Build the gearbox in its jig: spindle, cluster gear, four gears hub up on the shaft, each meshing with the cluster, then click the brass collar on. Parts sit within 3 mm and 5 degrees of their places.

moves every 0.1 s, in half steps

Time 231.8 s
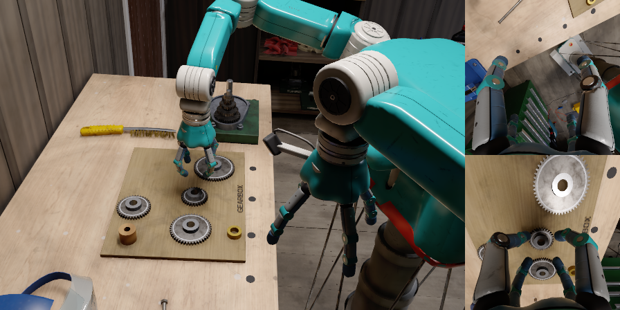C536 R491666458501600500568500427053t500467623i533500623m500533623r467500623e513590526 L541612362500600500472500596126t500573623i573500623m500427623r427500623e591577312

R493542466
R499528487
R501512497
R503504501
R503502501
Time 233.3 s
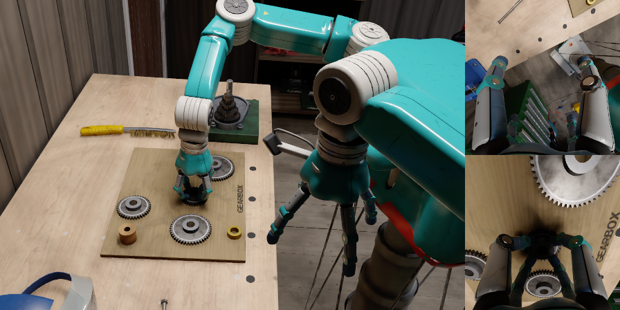C536 R490680454500600500568500427036t500475622i524500622m500524622r476500622e510599519 L541612362500600500472500596126t500573623i573500623m500427623r427500623e591577312

Ri505500502m500505502r495500502
hold
hold
R501500502t500504500i495500500m500495500r505500500
Rm500495500
Rt500505500
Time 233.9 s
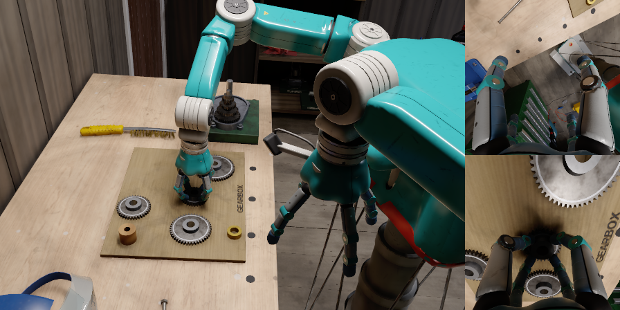C536 R490680454500600500568500427035t500476623i524500623m500524623r476500623e510599519 L541612362500600500472500596126t500573623i573500623m500427623r427500623e591577312

Rt500505500i495500500m500495500r505500500
Ri498500500m500499500r501500500
Rt500510496i484500493m500484493r516500493
Rt500519489i471500483m500471483r529500483
Rt500522487i467500479m500467479r533500479
R501496502t500520489i470500482m500470482r530500482
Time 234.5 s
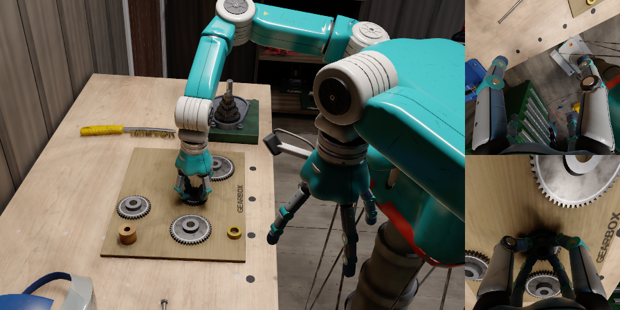C536 R490680454500600500568500427029t500479622i521500622m500521622r479500622e510599519 L541612362500600500472500596126t500573623i573500623m500427623r427500623e591577312

R502488504t500519489i471500482r529500482
R504468514
R508450527
R514442553
R519444577t500520489i470500481m500469481r530500481
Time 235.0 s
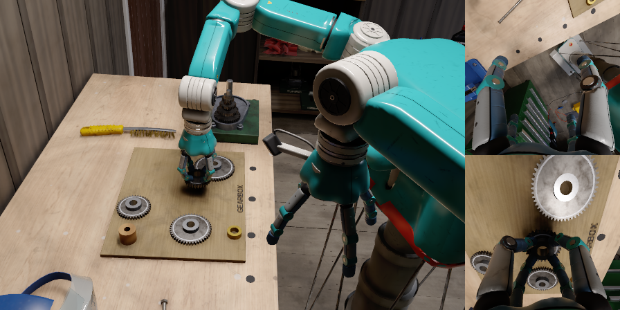C536 R492670464499600500568500427029t500479622i521500622m500521622r479500622e513594527 L541612362500600500472500596126t500573623i573500623m500427623r427500623e591577312

R519446588500502500500
R522450594e546466584
R521452592e553470584
R520452594499502498500e558478581
R520456594e563482578
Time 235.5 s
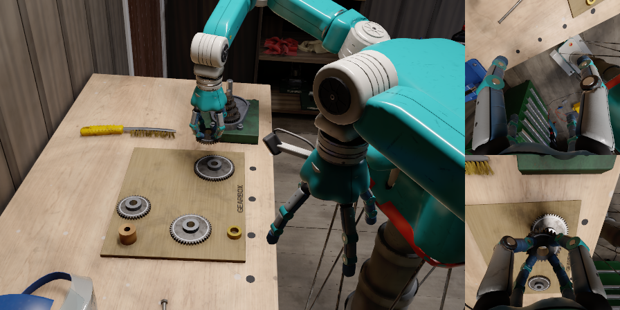C536 R497658489500600499567500426029t500479622i521500622m500521622r479500622e526585550 L541612362500600500472500596126t500573623i573500623m500427623r427500623e591577312

R523458595
R523458595502502499500
R521460596
R521462596
R522466598500502500500
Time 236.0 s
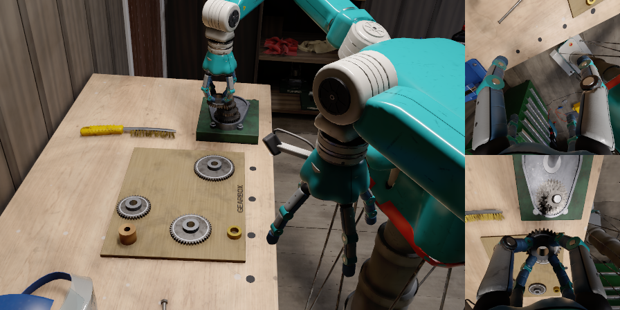C536 R503648516500600500566500425029t500479622i521500622m500521622r479500622e547584570 L541612362500600500472500596126t500573623i573500623m500427623r427500623e591577312

R522476598
R521486601
R521492601
R520496594500502500500
R517500574
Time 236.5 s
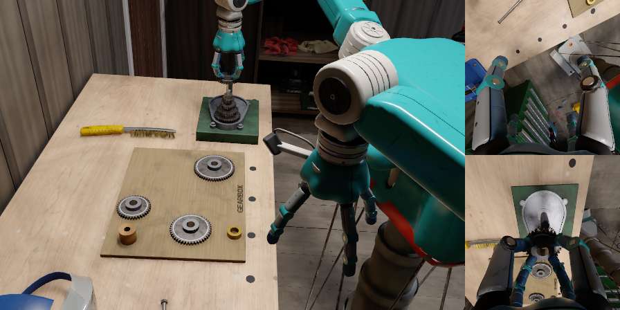C536 R508646543500600499565500424029t500479622i521500622m500521622r479500622e569585579 L541612362500600500472500596126t500573623i573500623m500427623r427500623e591577312

R513504551e533510509
R506506526
R502504508
R500502500502500499500
R502500499
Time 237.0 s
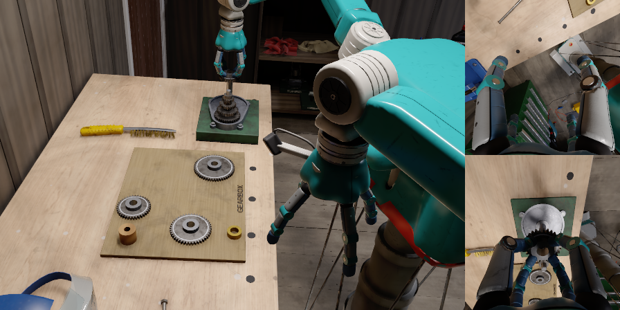C536 R509648548500600500565500424029t500479622i521500622m500521622r479500622e574587581 L541612362500600500472500596126t500573623i573500623m500427623r427500623e591577312

hold
hold
hold
R502502499500504500500
R502506499500508500500
R502508499500506500500
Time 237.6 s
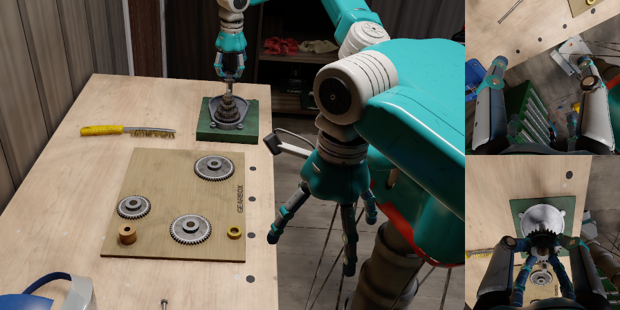C536 R509649548500600500563500422029t500479622i521500622m500521622r479500622e573587581 L541612362500600500472500596126t500573623i573500623m500427623r427500623e591577312

R502508499
R502508499
R501508502
R500504500i470501481r531501481
Ri470501481r531501481
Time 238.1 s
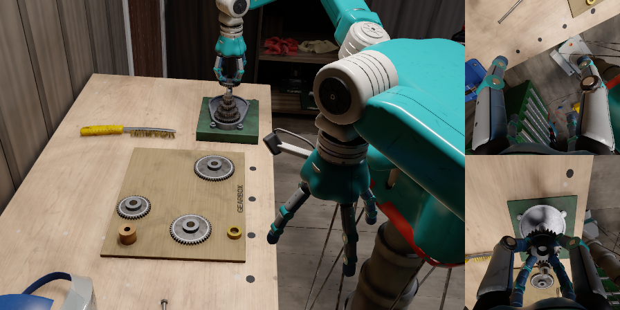C536 R509652548500600500562500421029t500479622i521500622m500521622r479500622e573587581 L541612362500600500472500596126t500573623i573500623m500427623r427500623e591577312

Ri469501481r531501481
R502496499i470501481r531501481
Ri470501481r530501481
Ri470501481r530501481
Ri470501481r530501481
Rt500520488i470501481r530501481
Ri470501481r531501481
Ri469501481m500469480r531501481
Rt500521488i469501480r531501480
Ri468501479m500468479r532501479
R501506497i468502479m500467479r532502479
R501522497i468502479r532502479
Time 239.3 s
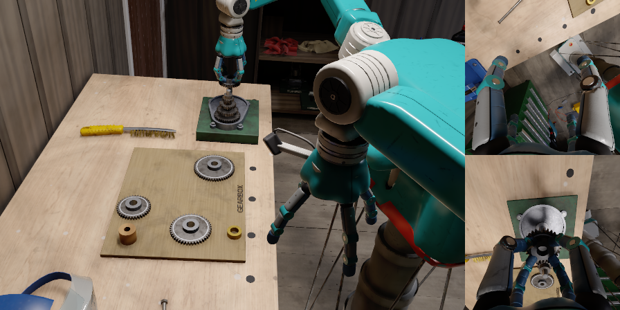C536 R509652548500600500562500421029t500479622i521500622m500521622r479500622e573587581 L541612362500600500472500596126t500573623i573500623m500427623r427500623e591577312

R501538497t500522487i468502479m500467478r532502479
R499548498i468502479r532502479
R501550497i468502479r532502479
R501550497i468502479r532502479
R501542497i468502479r532502479
